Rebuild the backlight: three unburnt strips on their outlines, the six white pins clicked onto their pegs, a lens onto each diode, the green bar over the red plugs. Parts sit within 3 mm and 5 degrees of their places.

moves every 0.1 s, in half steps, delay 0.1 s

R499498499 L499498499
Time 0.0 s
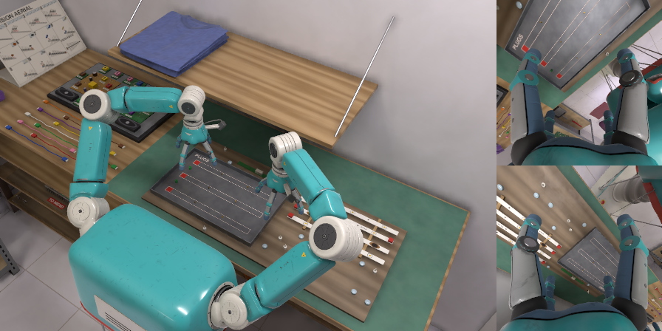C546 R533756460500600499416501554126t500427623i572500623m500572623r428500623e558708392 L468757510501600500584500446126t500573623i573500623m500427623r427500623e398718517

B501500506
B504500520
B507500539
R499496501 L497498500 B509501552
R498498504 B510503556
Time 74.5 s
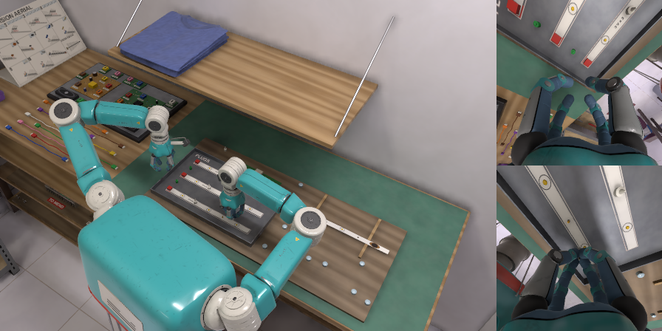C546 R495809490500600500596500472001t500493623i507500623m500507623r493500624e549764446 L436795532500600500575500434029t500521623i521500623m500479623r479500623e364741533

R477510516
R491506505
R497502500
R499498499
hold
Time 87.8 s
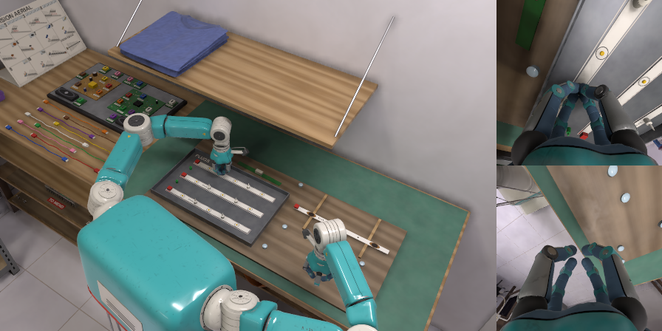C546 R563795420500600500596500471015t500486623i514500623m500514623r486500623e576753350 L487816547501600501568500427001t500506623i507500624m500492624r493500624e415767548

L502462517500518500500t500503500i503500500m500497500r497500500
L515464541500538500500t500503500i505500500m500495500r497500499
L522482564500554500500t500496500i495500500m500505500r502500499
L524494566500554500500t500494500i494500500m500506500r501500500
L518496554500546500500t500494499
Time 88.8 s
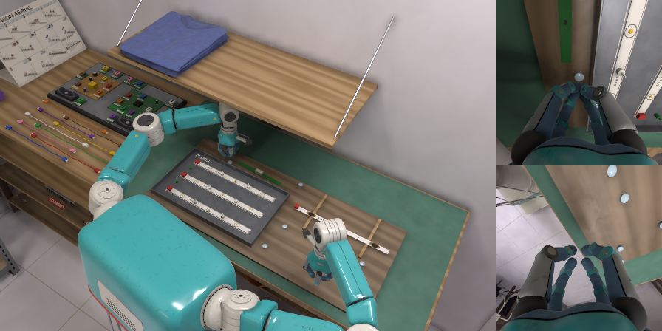C546 R563794420500600500596500471015t500486623i514500623m500514623r486500623e576753350 L493810565500600499522499403000t500506625i507500625m500493624r492500624e425765546

Lt500494496r507500496
hold
Li491500495
hold
Lm500507496
L499498499t500495497i492500496r506500497
L502510496
L503524494
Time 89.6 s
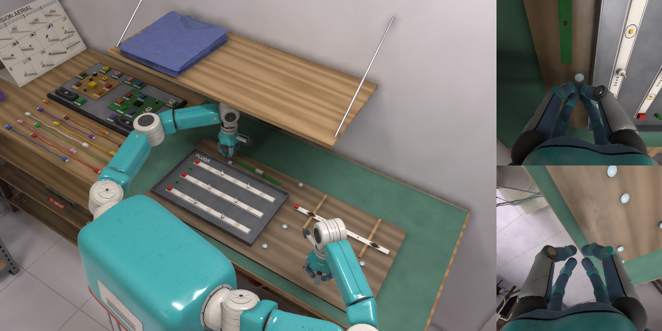C546 R563795420500600500596500471015t500486623i514500623m500514623r486500623e576753350 L493810565500600500523500403000t500506624i507500625m500493624r492500623e424766546

L503528494
L500522497
L499514499
L500508500501500499500t500495497i493500496
L503502506
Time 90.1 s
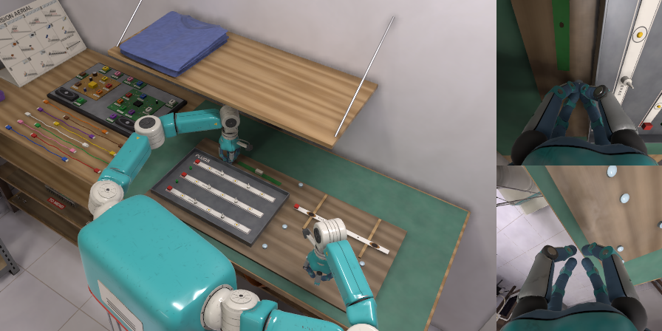C546 R563795420500600500596500471015t500486623i514500623m500514623r486500623e576753350 L494817564500600500523500403000t500506624i507500625m500493624r492500623e425768546

L505500511
L508498512t500492496i489500494m500510494r510500495
L508498512
L504494507t500498498i495500496m500504497r504500497
L500490503t500508499i506500498m500493499r494500499
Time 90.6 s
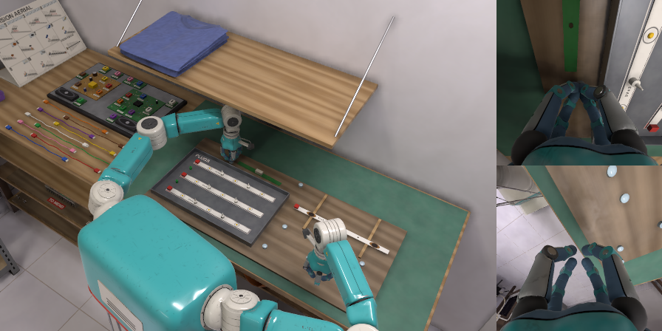C546 R563795420500600500596500471015t500486623i514500623m500514623r486500623e576753350 L496817567500600500523500403000t500506624i507500624m500494623r492500623e427768545

L499484499t500515499i514500499m500486500r487500500
L499482499t500514500i514500500m500486500r487500500
L499484499i510500501
L500486500t500503500
L500488500r498500500
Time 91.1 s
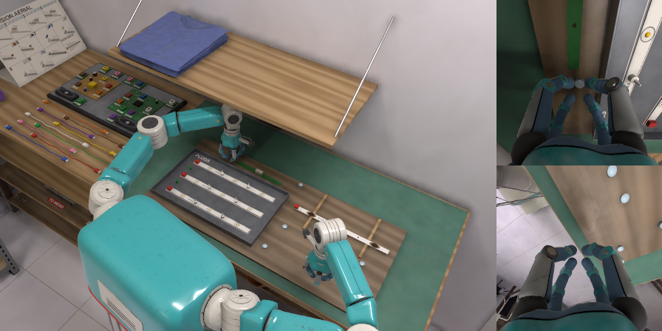C546 R563795420500600500596500471015t500486623i514500623m500514623r486500623e576753350 L496814567500600500523500403028t500521623i520500623m500480623r480500623e427767545

hold
hold
L499496499
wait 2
L497506497t500499500i497500499m500502500r501500500
L497516497t500496499i492500497m500507498r506500498
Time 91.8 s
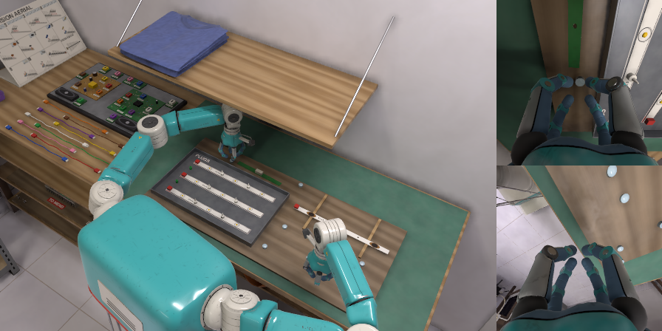C546 R563795420500600500596500471015t500486623i514500623m500514623r486500623e576753350 L496813567501600500523500403029t500521623i521500623m500479623r479500623e427767545

L497522497t500499500i498500499m500501500r501500500
L499520499t500496499i494500498m500505498r505500498
L499516499t500500501i502500501m500499501r500500501
L499510499t500499500i498500500m500503500r502500500
L499506499t500499501i500500502m500500502r500500502
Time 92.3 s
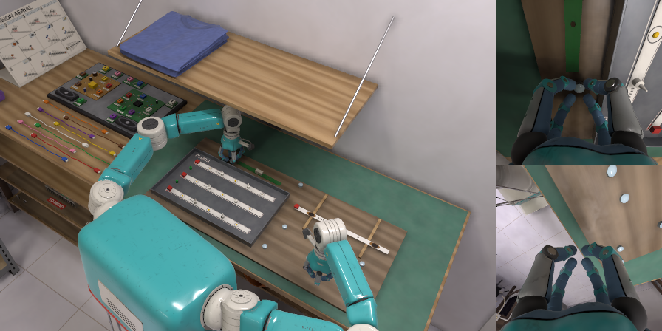C546 R563795420500600500596500471015t500486623i514500623m500514623r486500623e576753350 L496818567500600500523500403022t500518623i516500622m500483622r482500622e427769545

L499502499t500496500i497500501m500504501r503500501
L499500499i497500501r504500501
Lt500499499i498500499m500503499r502500499
Lt500495498i493500496m500508496r507500496
Lt500492497i488500494m500513494r512500494
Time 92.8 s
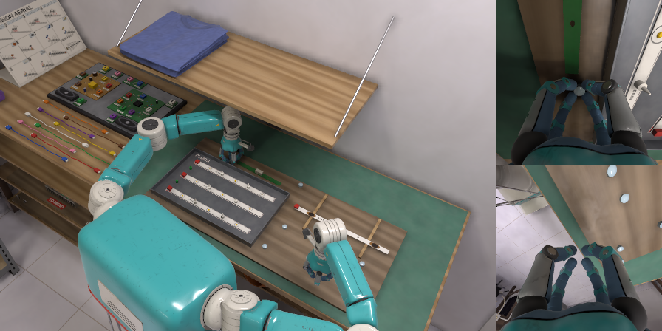C546 R563795420500600500596500471015t500486623i514500623m500514623r486500623e576753350 L496819567500600500523500403016t500515622i514500623m500486623r485500623e427770545

Lt500491496i487500494m500513493r513500494
Lm500512494
L500496500
L500486500
L497472497
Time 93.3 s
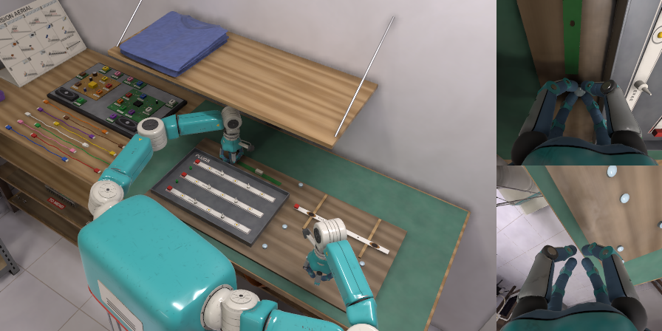C546 R563795420500600500596500471015t500486623i514500623m500514623r486500623e576753350 L496819567500600500523500403012t500513622i512500622m500487622r487500622e427769545

L490458490
L478454480
L456464462
L438478446
L427490437
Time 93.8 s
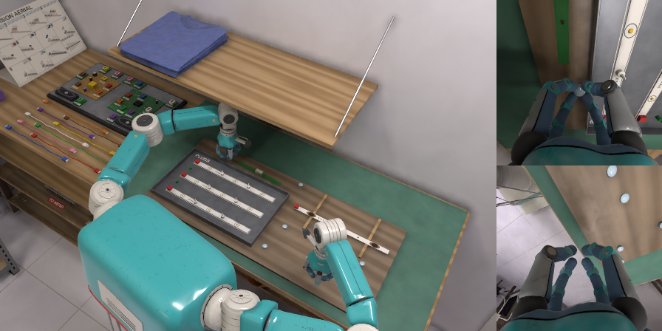C546 R563795420500600500596500471015t500486623i514500623m500514623r486500623e576753350 L489811561501600500523500403012t500513622i512500622m500487622r487500622e417765548

L428494436
L428498436e428490505
L429498437e432484501
L435498440e441490498
L445496451e452492496
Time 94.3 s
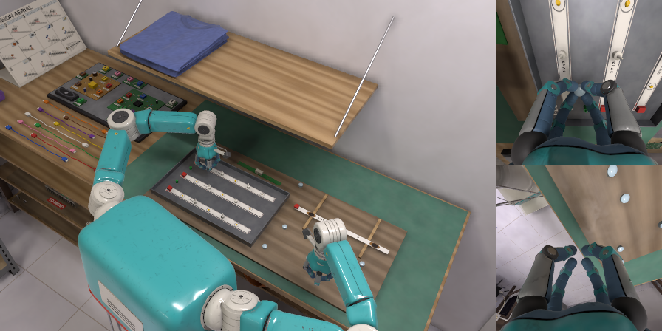C546 R563795420500600500596500472015t500486623i514500623m500514623r486500623e576753350 L471810545501600501523501403012t500513622i512500622m500487622r487500622e397763549

L460498464
L477498478
L489498488499500501500
hold
hold
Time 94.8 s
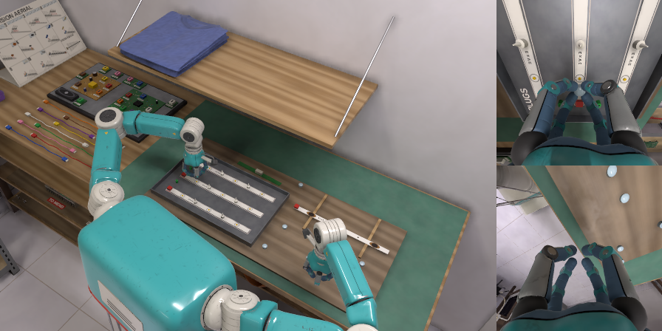C546 R563795420500600500596500471015t500486623i514500623m500514623r486500623e576753350 L463810537500600500523500403012t500513622i512500622m500487622r487500622e392762548

hold
hold
L500514500
L501528499
L501530499
L501522499t500494497i491500496m500509496r509500496
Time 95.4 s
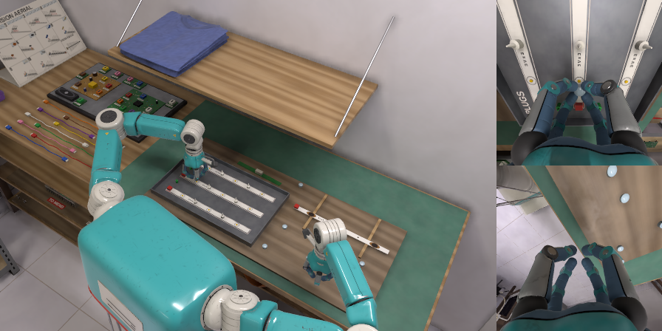C546 R563795420500600500596500471015t500486623i514500623m500514623r486500623e576753350 L463814538500600500523500403012t500513622i512500622m500487622r487500622e393764549

L499514499t500498499i497500499m500503499r503500499
L499508499t500501500i501500500m500499500r499500500
Lt500502500i502500500m500498500r498500500
Lt500502500i502500500r498500500
hold
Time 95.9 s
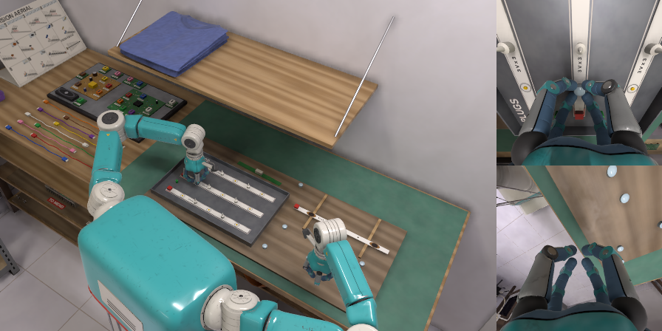C546 R563795420500600500596500471015t500486623i514500623m500514623r486500623e576753350 L463818537500600500523500403016t500515623i514500623m500485623r485500623e393765549

L499494499m500499500
L499484499t500501500i502500500m500498500
L500478500t500497500i496500500m500503500r503500500
L500480500m500504500r504500500
Lt500496500r504500500
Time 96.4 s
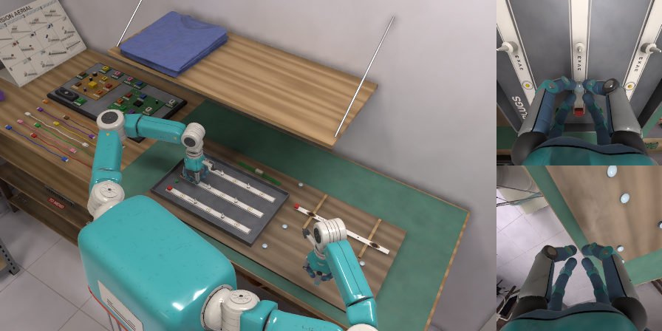C546 R563795420500600500596500471015t500486623i514500623m500514623r486500623e576753350 L464815537500600500522500403016t500515623i514500623m500485623r485500623e393764549

Lt500496501i495500500m500505500r505500500
L499500499i495500500m500505500r505500500
L499502499t500496500i495500500m500505500r505500500
L499502499t500495500i495500500m500505500r505500500
L499506499t500495500i494500500m500505500r505500500
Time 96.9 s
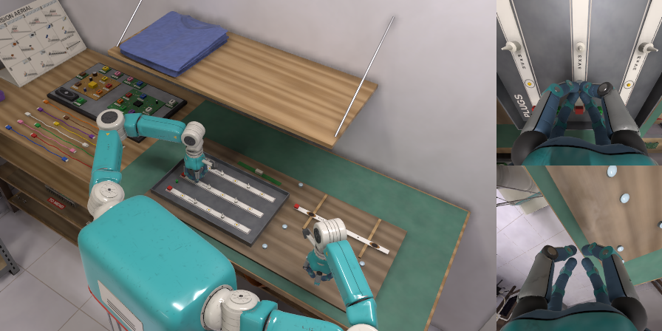C546 R563795420500600500596500471015t500486623i514500623m500514623r486500623e576753350 L463815537500600500523500403005t500509623i508500624m500491623r491500623e393764549

L499510499t500494500m500506500r506500500
L499512499t500496498i494500497m500506497r505500497
L499518499t500493495i489500493m500511493r511500493
L499520499
hold
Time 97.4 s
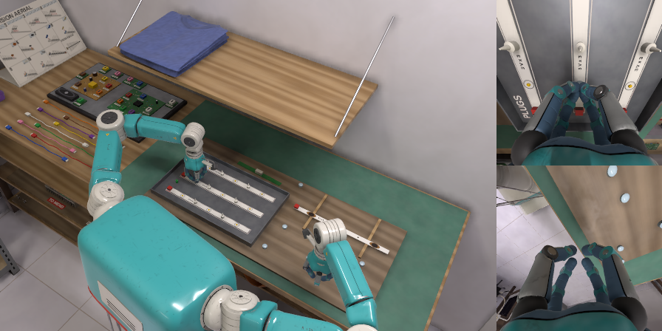C546 R563794420500600500596500471015t500486623i514500623m500514623r486500623e576753350 L463816538500600501523501403001t500506623i508500625m500492624r491500624e392765549

Lt500495497
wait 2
L499506499
L502492496m500511494
L512474486t500500498i494500496m500505496r505500496
L523462469t500508500i506500499m500494499r494500499
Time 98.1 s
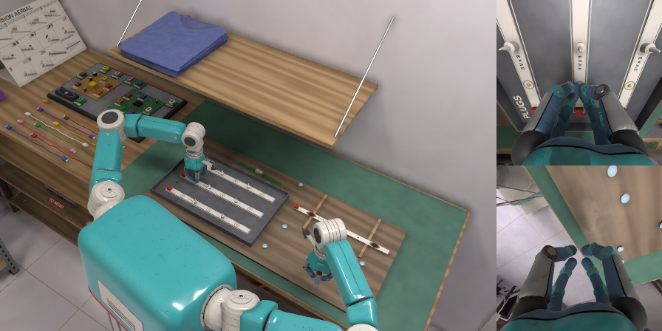C546 R563795421500600500596500472015t500486623i514500623m500514623r486500623e576753350 L464814537500600500523500403000t500507623i507500624m500493623r493500623e394764549

L544470447t500514500i513500499m500486500r487500500
L560486429i513500500r487500501
L566494421m500490501e592496495
L567496420
L567496420
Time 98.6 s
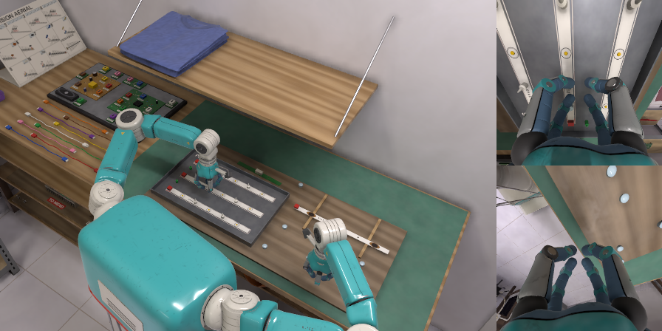C546 R563794420500600500596500471015t500486623i514500623m500514623r486500623e576753350 L480810519500600500523500403028t500521623i520500623m500480623r479500623e415763548

L569500418
L569498418i501500500
L567498420
L567498420
L567498420
